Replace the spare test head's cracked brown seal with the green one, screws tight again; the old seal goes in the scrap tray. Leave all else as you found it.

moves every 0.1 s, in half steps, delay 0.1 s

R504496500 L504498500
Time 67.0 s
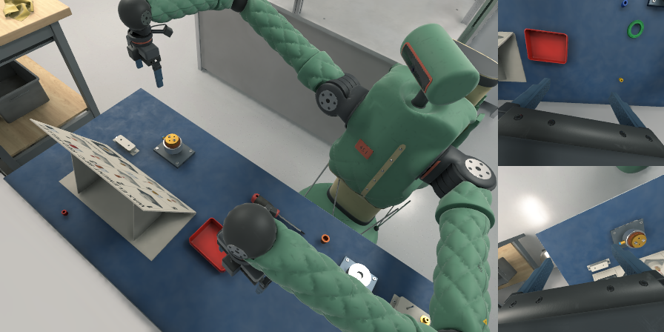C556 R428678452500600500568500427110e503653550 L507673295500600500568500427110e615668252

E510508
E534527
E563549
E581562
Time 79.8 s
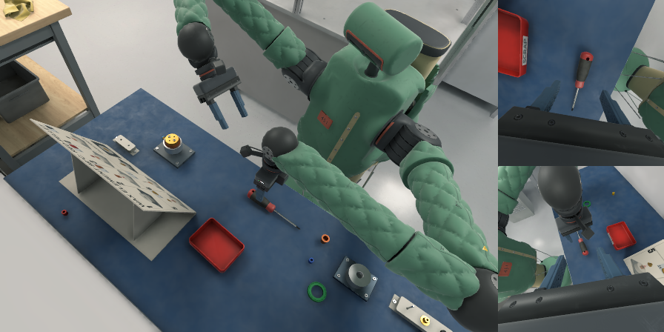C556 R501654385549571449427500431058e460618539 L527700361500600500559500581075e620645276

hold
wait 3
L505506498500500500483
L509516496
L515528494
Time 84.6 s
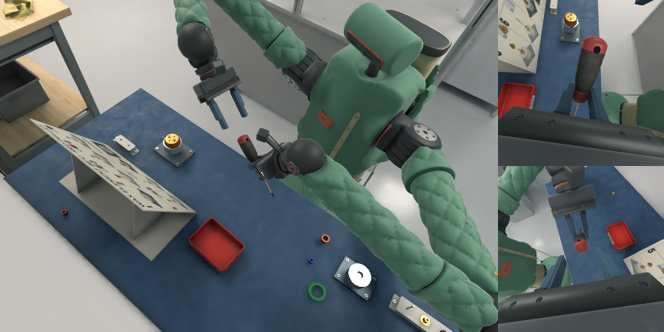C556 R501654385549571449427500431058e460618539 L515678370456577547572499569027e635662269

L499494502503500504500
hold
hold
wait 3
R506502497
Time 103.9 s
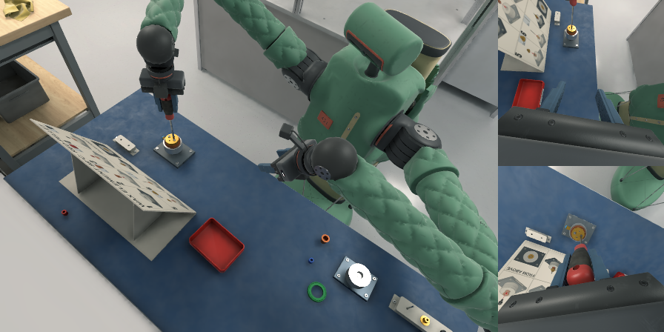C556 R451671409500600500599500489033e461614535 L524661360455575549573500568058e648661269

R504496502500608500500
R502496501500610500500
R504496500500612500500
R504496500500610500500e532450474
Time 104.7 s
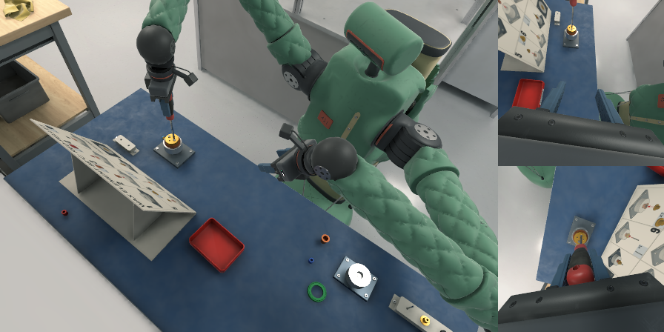C556 R451671409500600501483501401033e477593531 L524661360455575549573500568058e648661269

R502494501500606500500
R502494501500572500500
R502496501
R501500503500506500500
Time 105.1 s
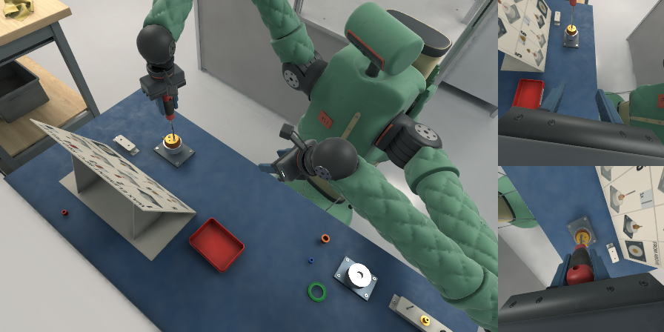C556 R451671409500600500422500437033e489582526 L524661360455575549573500568058e648661269

hold
hold
R503498499e480512491
R503502499e472520493
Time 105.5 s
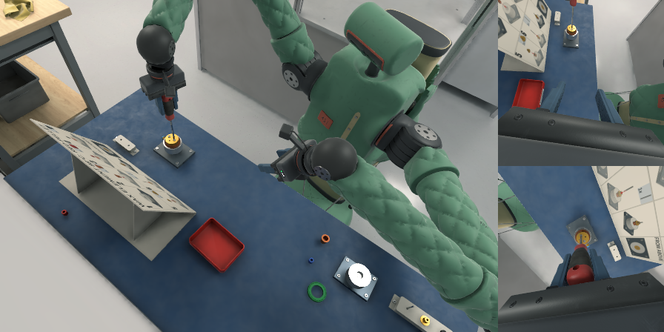C556 R451671409500600500421500439033e489581525 L524661360455575549573500568058e648661269

R502506501e471522495
R501504503500496500500e469524499
R504502502500468500500e459536505
R504502502500438500500e430568516
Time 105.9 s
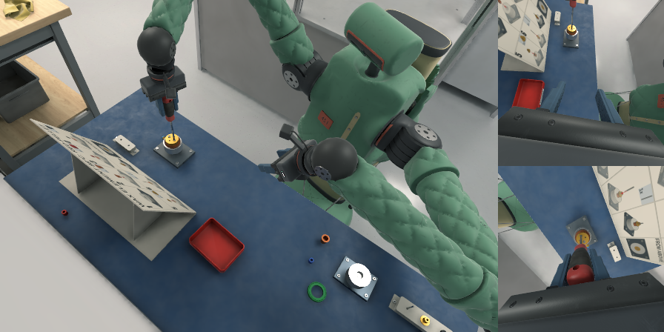C556 R451672409500600500421500438033e485585527 L524661360455575549573500568058e648661269

R501500503498414499500e419584519
R500500504499400497500
R501500503498392499500
R504500502500394500500
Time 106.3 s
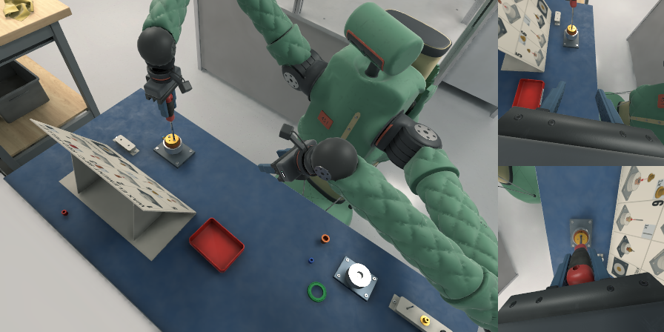C556 R451672409500600500469500405033e472599533 L524661360455575549573500568058e648661269

R504500500500390500500e455554495
R503500499500390500500
R502500501500394500500
R502500501500400500500
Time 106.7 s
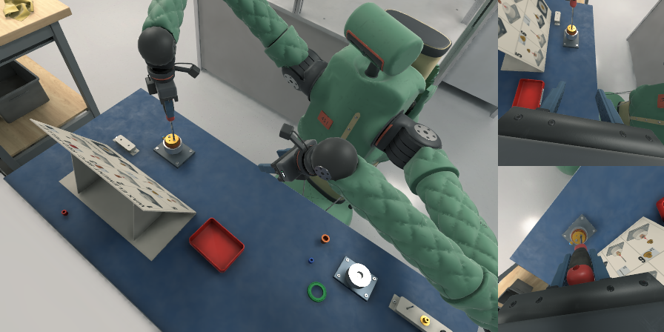C556 R451672409500600500546500411033e464610535 L524661360455575549573500568058e648661269

R502500501500400500500e478524490
R502500501500394500500
R503500499500392500500
R503500499500390500500
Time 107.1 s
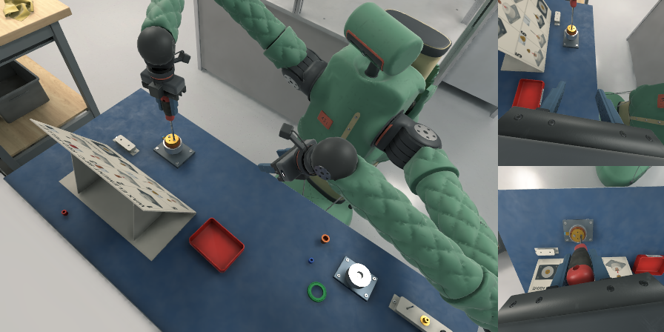C556 R451672409500600500594500467033e460616536 L524661360455575549573500568058e648661269

R503500499500392500500e473534487
R504500502500392500500
R504500502500390500500
R504500502500392500500e477532487
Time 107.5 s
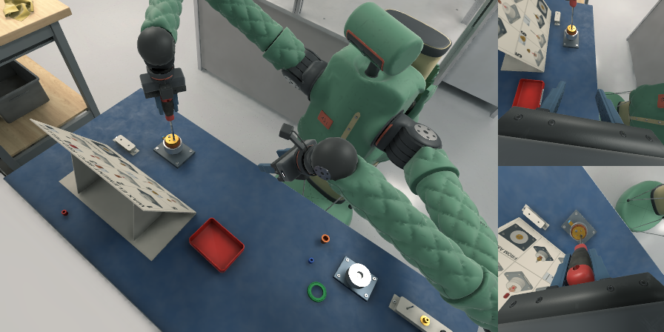C556 R451672409500600500589500546033e456623535 L524661360455575549573500568058e648661269

R503500499500394500500
R503500499500392500500
R504500500500392500500e481526485
R504500500500392500500
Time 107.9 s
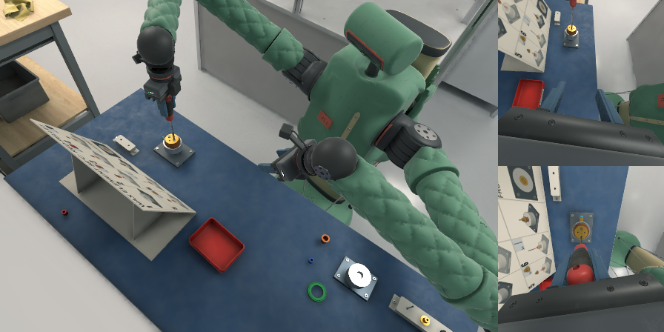C556 R451672409500600500529500596033e452628535 L524661360455575549573500568058e648661269

R504500500500392500500
R504500500500392500500e484524484
R504500500500406500500
R502500501501428498500
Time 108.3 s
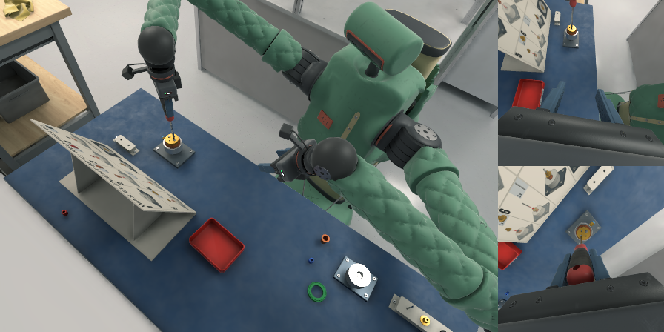C556 R451672409500600499452500588033e450633535 L524661360455575549573500568058e648661269

R502500501501458498500
hold
R504500500502498501500
hold
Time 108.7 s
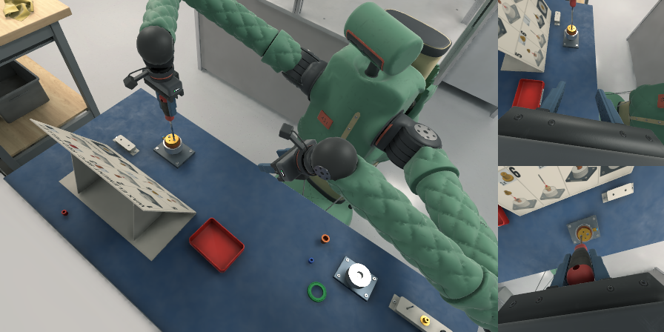C556 R451672409500600499424501565033e449635534 L524661360455575549573500568058e648661269

hold
R502496501
R503490499
R503488499502534501500e499492486
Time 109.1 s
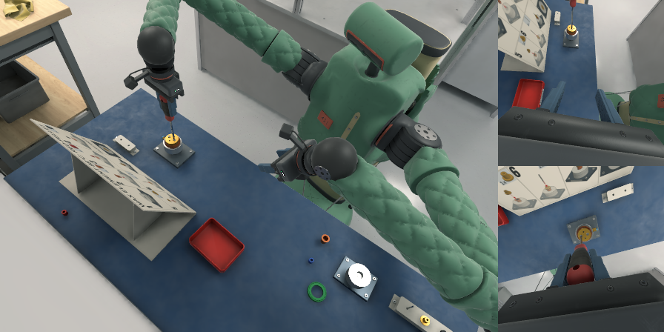C556 R451672409500600499424501565033e449635534 L524661360455575549573500568058e648661269

R504490500502578501500e503486490
R504494500500604500500e507480492
R502494501500610500500
R502496501500608500500e508476493
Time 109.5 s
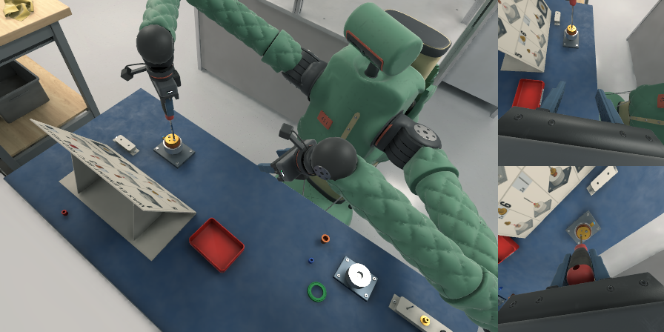C556 R451671409500600500463500593033e450633534 L524661360455575549573500568058e648661269

R504496500500610500500
R504496502502612501500e511474492
R502496501502612501500
R502496501500608500500
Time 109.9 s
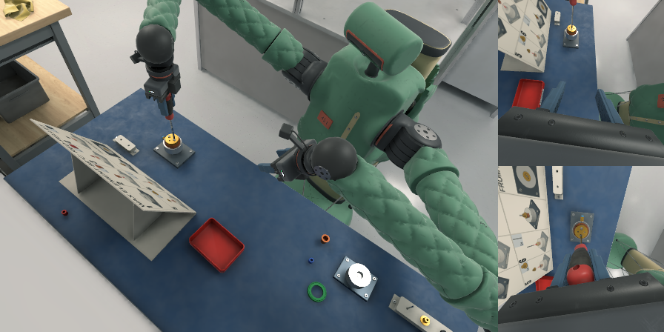C556 R451671409500600500542500591033e453627535 L524661360455575549573500568058e648661269

R504494500499610502500e511472492
R504496500499610502500
R504498500500612500500
R504496502500610500500e517468489
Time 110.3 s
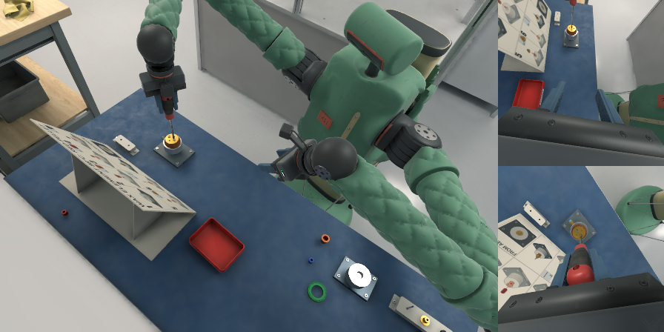C556 R451671409500600500595500532033e457621536 L524661360455575549573500568058e648661269

R504496502500608500500
R504496500500612500500
R503494499500612500500e522458485
R504496500500612500500
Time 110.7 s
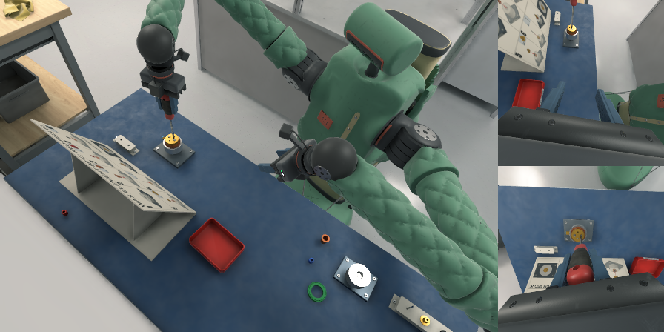C556 R451671409500600500588500453033e462613536 L524661360455575549573500568058e648661269

R504496500500612500500
R504496500500610500500e528454479
R503496499500612500500
R503496499500608500500
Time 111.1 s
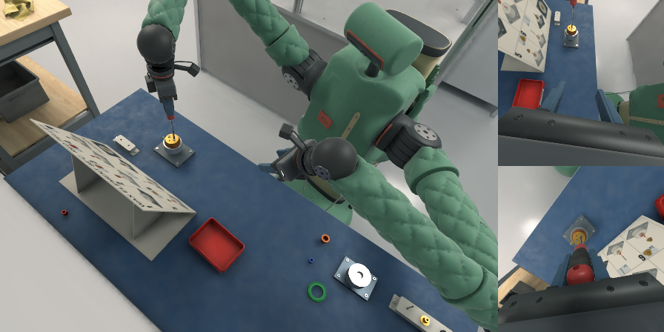C556 R451671409500600500525500403033e469604534 L524661360455575549573500568058e648661269

R503496499499610502500
R503496499499610502500
R503496499500608500500e544446462
R502494501500578500500
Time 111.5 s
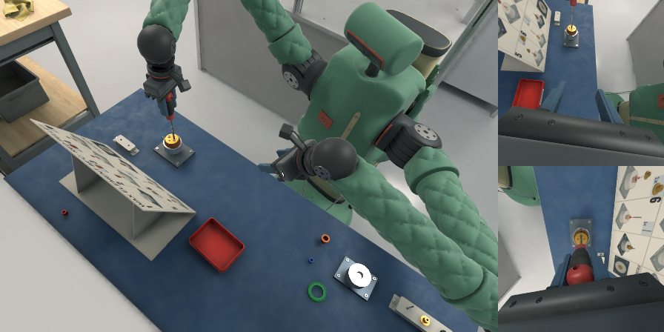C556 R451671409500600500447500415033e478592531 L524661360455575549573500568058e648661269

R502496501500534500500
hold
hold
hold
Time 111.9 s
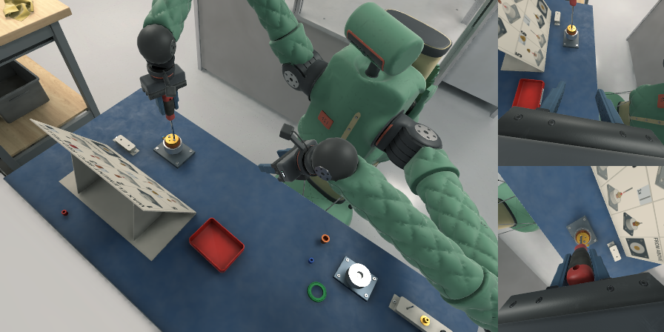C556 R451671408500600500421500439033e484587528 L524661360455575549573500568058e648661269

hold
R501500503e482510490
R501504503e474520493
R501506503e472524493
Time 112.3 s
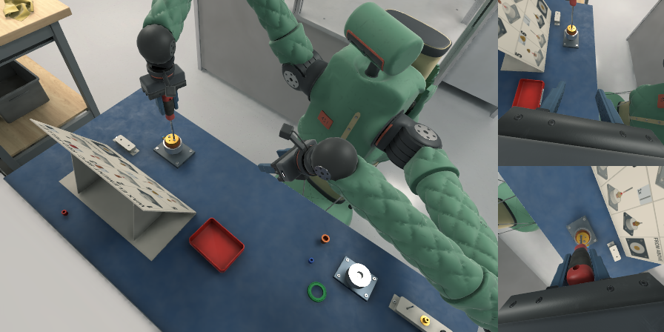C556 R451671409500600500421500439033e483587529 L524661360455575549573500568058e648661269

R502504501500494500500e463532496
R502502501500466500500e439562507
R502500501500436500500e432572511
R501500503500412500500
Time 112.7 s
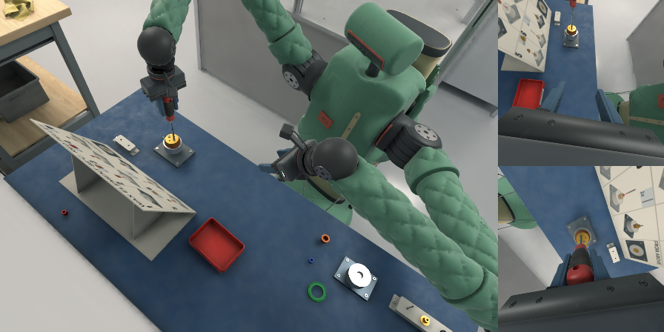C556 R451672409500600500427500431033e475595532 L524661360455575549573500568058e648661269

R503500504500398500500
R504500502500392500500
R504500502500392500500e459548496
R502500501500394500500
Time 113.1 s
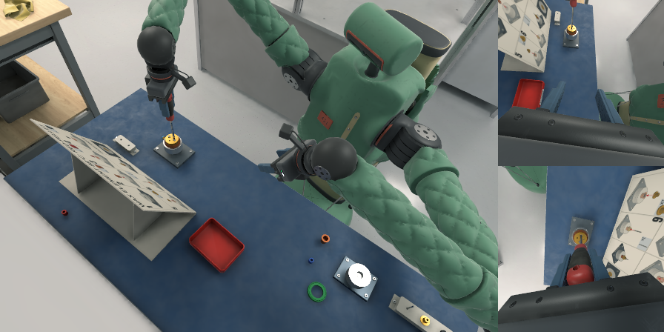C556 R451672409500600500489500401033e467607535 L524661360455575549573500568058e648661269

R502500501501398498500
R502500501501396498500e478524490
R504500502500396500500
R504500502500392500500
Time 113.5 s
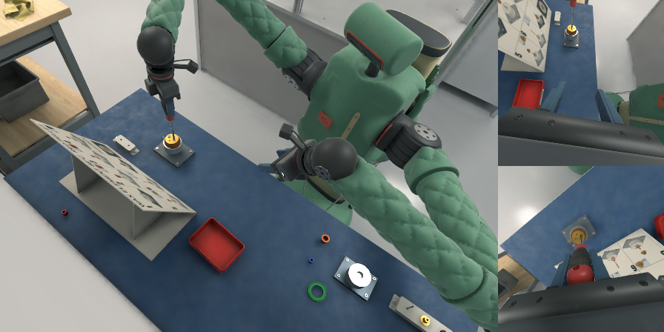C556 R451672409500600500562500421033e461614536 L524661360455575549573500568058e648661269

R502500501502390501500e471534486
R503500499503390499500
R503500499502392501500
R504500502500392500500e477532487
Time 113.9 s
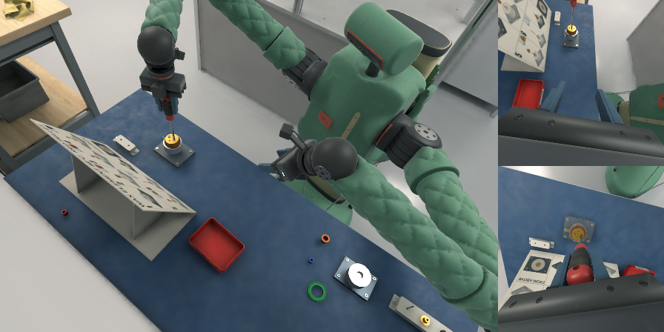C556 R451672409500600500599500489033e457621535 L524661360455575549573500568058e648661269

R504500502500392500500
R502500501500390500500
R503500499500394500500e481526485
R504500500502394501500
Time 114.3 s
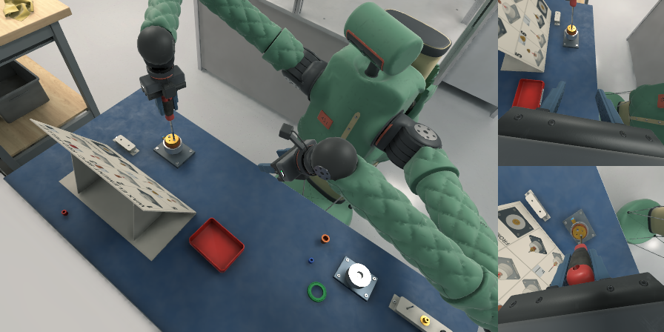C556 R451672409500600500576500565033e453627535 L524661360455575549573500568058e648661269

R504500500500394500500e481526485
R504500500500390500500
R504500502500392500500e483526486
R504500502500390500500
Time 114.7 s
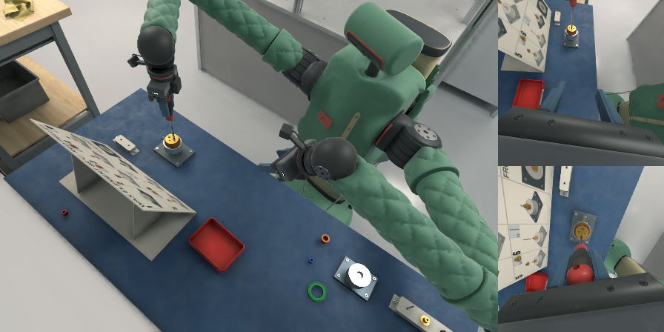C556 R451672409500600500508500600033e450632535 L524661360455575549573500568058e648661269

R502500501503392499500
R503500499502410501500e494500485
R504500500502434501500e501490489
R504500502502462501500
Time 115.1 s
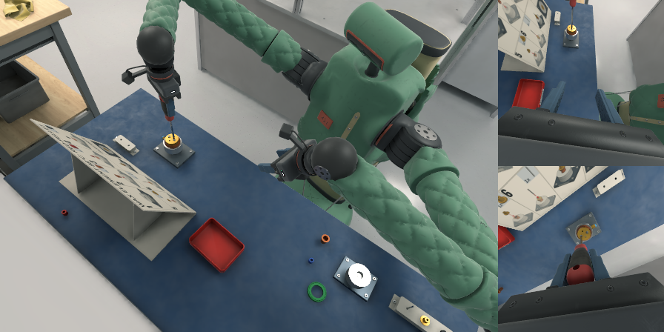C556 R451672409500600499437501578033e449635534 L524661360455575549573500568058e648661269

R504500502502486501500
hold
hold
R502494501
